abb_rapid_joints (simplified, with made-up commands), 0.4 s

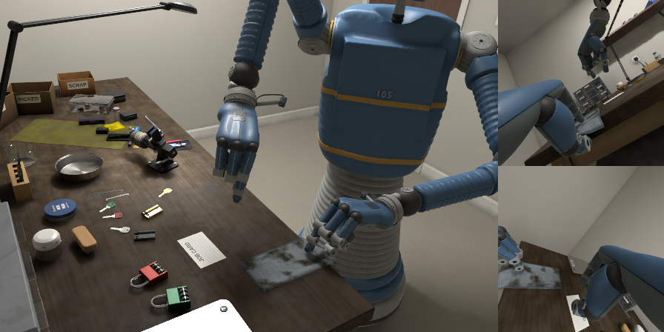R joints 138 12 -6 98 -48 17 24, 836 -377 155, 27 -3 -96, 94 21 26, 25, tips 26 39 198, 28 110 200, 11 70 120, -19 65 106. L joints 54 19 105 79 -42 13 -81, 832 -153 9, 55 -53 -65, -47 45 -76, 27, tips 27 -32 198, 29 -101 200, 11 -70 119, -18 -64 106. Torso joints 254. Camera 1769 -156 763, -85 -18 -49, -23 97 6
T_ROB_R: MoveAbsJ [138.4,12.2,-5.8,98.3,-48.0,16.6,24.0], v10, fine, tool0;
T_ROB_R: g_MoveTo 25.2;
T_ROB_R: Set_thumb [26.5,39.0,197.8];
T_ROB_R: Set_index [27.8,110.5,199.6];
T_ROB_R: Set_middle [11.0,69.7,119.6];
T_ROB_R: Set_ring [-18.7,64.9,106.5];
T_ROB_L: MoveAbsJ [53.9,19.2,104.8,79.2,-42.2,13.4,-80.7], v10, fine, tool0;
T_ROB_L: g_MoveTo 27.5;
T_ROB_L: Set_thumb [26.7,-32.0,198.5];
T_ROB_L: Set_index [28.7,-100.8,200.2];
T_ROB_L: Set_middle [10.8,-69.9,119.4];
T_ROB_L: Set_ring [-18.4,-64.3,106.0];
Set_torso [254.0];

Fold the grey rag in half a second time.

T_ROB_R: Set_thumb [26.6,38.8,197.8];
T_ROB_R: Set_index [27.4,110.8,199.6];
T_ROB_R: Set_middle [10.9,70.1,119.3];
T_ROB_R: Set_ring [-18.8,64.6,106.3];
T_ROB_L: MoveAbsJ [55.0,20.3,103.5,80.7,-40.8,14.3,-80.8], v20, fine, tool0;
T_ROB_L: g_MoveTo 23.4;
T_ROB_L: Set_thumb [26.7,-31.9,198.4];
T_ROB_L: Set_index [29.5,-91.9,200.3];
T_ROB_L: Set_middle [10.7,-70.0,119.6];
T_ROB_L: Set_ring [-18.4,-64.4,105.7];
